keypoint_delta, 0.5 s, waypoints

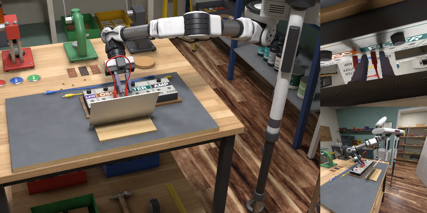R -115 834 1370, 26 64 -72, 94 -1 34, 25. Base. Camera 909, 1 55 83, 100 -2 0

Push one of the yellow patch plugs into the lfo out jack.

R477448519518533536510534552
